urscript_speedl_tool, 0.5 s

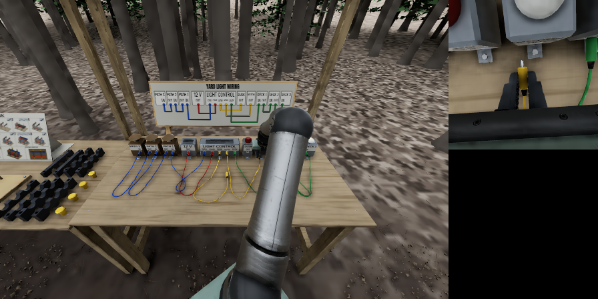R 205 615 704, 0 97 26, 100 0 -1, 11. Head -33 39. Camera 665, 0 63 78, 100 0 0

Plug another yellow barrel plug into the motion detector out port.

speedl(in_tool([0.011, 0.034, 0.006, 0.01, 0.00, -0.01]), a=5)
rq_move(254)
set_head([0.00, 0.00])
